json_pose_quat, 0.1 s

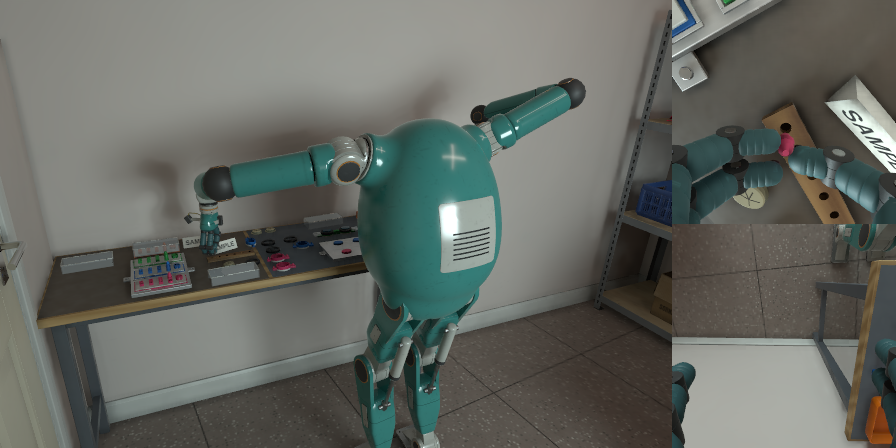R 251 -422 221, 0 -1 -100, 0 100 -1, 126, tips 0 -75 146, 12 74 147, -12 74 147. L 408 533 33, 1 0 -100, 84 -54 1, 4, tips 0 12 129, 12 -10 130, -12 -8 130. Base. Camera -1058 795 722, 83 -41 -38, -44 -90 1
{"right": {"position": [0.251, -0.422, 0.221], "rotation": [0.001, 0.000, 1.000, -0.004], "gripper": 0.126, "thumb": [0.000, -0.075, 0.146], "index": [0.012, 0.074, 0.147], "middle": [-0.012, 0.074, 0.147]}, "left": {"position": [0.408, 0.533, 0.033], "rotation": [0.003, 0.879, 0.478, 0.005], "gripper": 0.004, "thumb": [0.000, 0.012, 0.129], "index": [0.012, -0.010, 0.130], "middle": [-0.012, -0.008, 0.130]}, "base": [0.000, 0.000, 0.000]}

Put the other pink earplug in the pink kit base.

{"left": {"position": [0.406, 0.535, 0.040], "rotation": [0.003, 0.885, 0.466, 0.005], "gripper": 0.001, "thumb": [0.000, 0.011, 0.129], "index": [0.012, -0.009, 0.130]}}
